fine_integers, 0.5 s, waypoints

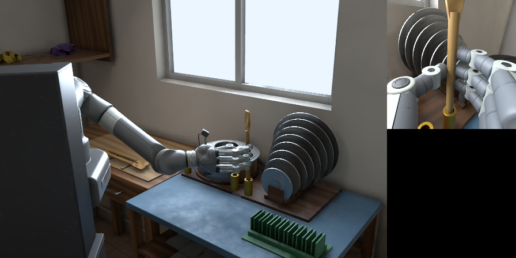R 391 -517 172, 9 -100 3, -100 -9 -2, 9, tips 0 -17 175, 30 15 177, 0 15 177, -30 16 178. Base. Camera -867 -351 721, 94 1 -34, -1 -100 -4
39065,-51729,17207,12428,-11575,12991,932,0,-1717,17492,3034,1510,17747,0,1545,17735,-3034,1553,17759,0,0,0

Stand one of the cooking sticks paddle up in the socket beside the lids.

39064,-51747,12698,12432,-11565,12988,0,0,-195,16877,3034,601,17416,0,710,17441,-3034,640,17456,-3,-1,-4
